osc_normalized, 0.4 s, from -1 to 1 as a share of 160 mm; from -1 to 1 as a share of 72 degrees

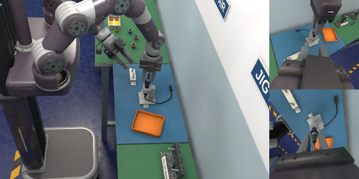R 460 -53 148, 0 0 -100, 97 -26 0, 29. L 374 15 176, 66 -48 -58, -59 -80 0, 39. Base. Camera 216 -978 1077, 14 67 -73, 99 -11 9

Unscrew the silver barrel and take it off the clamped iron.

[0.000, 0.000, 0.000, -0.001, 0.001, -0.149, 0.98, 0.000, 0.000, 0.000, 0.000, 0.000, 0.000, 0.17, 0.000, 0.000, 0.000]
